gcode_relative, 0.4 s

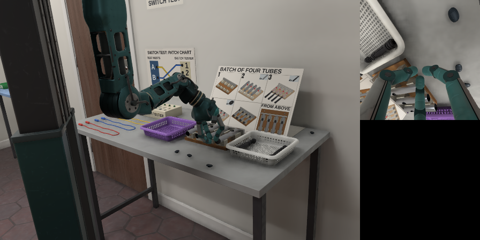R 382 181 63, 21 15 -97, -89 45 -13, 11, tips 0 -14 152, 12 7 152, -12 7 152. Base. Camera 90 -818 458, 17 94 -29, 98 -20 -8

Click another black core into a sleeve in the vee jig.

G91 G1 X83.6 Y-18.3 Z15.1 A-6.1 B9.1 C-22.1 S38.5
M100 (thumb) 0.0 -13.1 0.0
M100 (index) 11.2 6.1 0.1
M100 (middle) -11.6 6.4 -0.2
